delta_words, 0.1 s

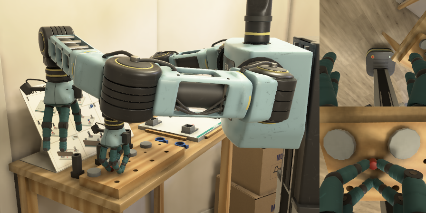R -136 496 1068, 0 100 -1, 55 0 84, 8, tips 18 -11 130, 19 13 130, -19 5 130, -19 -5 130. L -227 305 835, 0 100 0, 6 0 100, 112, tips 19 66 131, 19 -66 131, -19 -66 131, -19 66 131. Base. Camera 512, 0 27 96, 100 0 0

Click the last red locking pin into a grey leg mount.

R up 26 away 3 ccw 1 close 8t500523488i500466478m500468475r500531475 L right 0 B500500500
